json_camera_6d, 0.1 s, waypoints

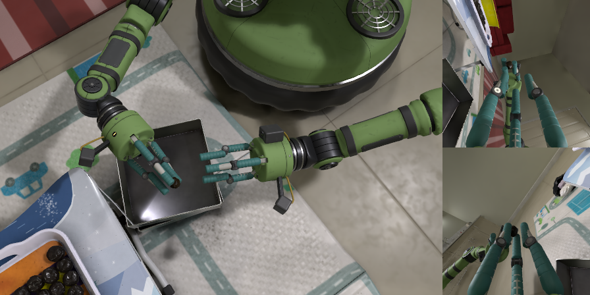R -93 61 672, 67 69 -27, -66 72 22, 19. L -21 36 674, -96 14 -26, 26 -2 -97, 33. Camera 1009, 1 -29 -96
{"right": {"position": [-0.093, 0.061, 0.672], "rotation": [-0.344, -0.029, -0.939, -0.660, 0.719, 0.220], "gripper": 0.019}, "left": {"position": [-0.021, 0.036, 0.674], "rotation": [0.143, 0.990, 0.016, 0.260, -0.022, -0.965], "gripper": 0.033}}

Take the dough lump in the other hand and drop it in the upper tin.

{"right": {"position": [-0.095, 0.041, 0.675], "rotation": [-0.532, -0.023, -0.847, -0.572, 0.747, 0.339], "gripper": 0.019}, "left": {"position": [-0.033, 0.036, 0.672], "rotation": [0.108, 0.994, -0.023, 0.257, -0.051, -0.965], "gripper": 0.033}}
